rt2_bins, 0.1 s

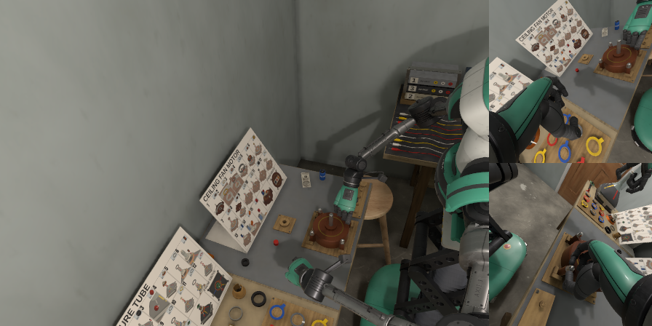R 348 -40 58, 0 -1 -100, 6 100 -1, 5, tips 18 32 107, 20 62 108, 6 43 71, -10 40 62, -21 39 57. L 400 319 188, -11 -14 -98, -82 58 1, 31, tips 16 -15 107, 16 -78 108, 6 -44 75, -10 -40 66, -22 -39 59. Base. Camera 238 836 1235, 37 -62 -70, -91 -39 -13

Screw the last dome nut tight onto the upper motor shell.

0 127 128 128 129 128 144 255 128 128 128 128 127 128 128 128 128 128 128 128 128 128 128 128 128 128 128 128 128 171 128 128 128 128 128 128 128 128 128 128 128 128 128 128 128 128 128 128
